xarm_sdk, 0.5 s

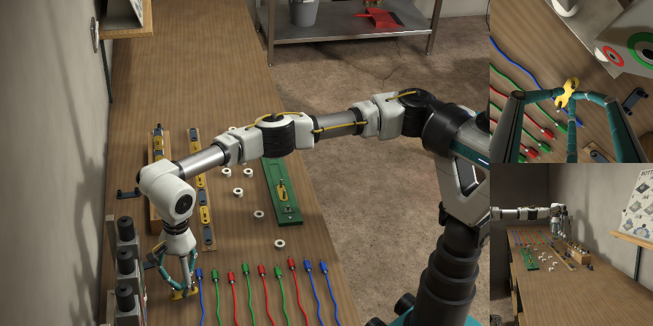R 758 -286 40, 0 0 -100, -25 -97 0, 9, tips 0 -22 199, 4 4 199, -4 4 199. Base. Camera 1253 581 1185, -49 -62 -61, -78 62 0
arm.set_servo_cartesian([758.1, -286.0, 40.1, -179.8, -0.2, -14.7])
arm.set_gripper_position(46)
arm.move_thumb(0.0, -21.7, 198.9)
arm.move_index(4.0, 4.0, 199.2)
arm.move_middle(-4.5, 4.0, 198.9)
base.move(0.0, 0.0, 0.0)

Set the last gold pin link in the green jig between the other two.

arm.set_servo_cartesian([630.8, -345.0, 57.9, -179.7, 0.0, 4.6])
arm.set_gripper_position(50)
arm.move_thumb(0.0, -7.6, 194.8)
arm.move_index(-11.4, -6.4, 191.8)
arm.move_middle(10.8, -6.4, 191.6)
base.move(0.2, -0.2, 0.0)
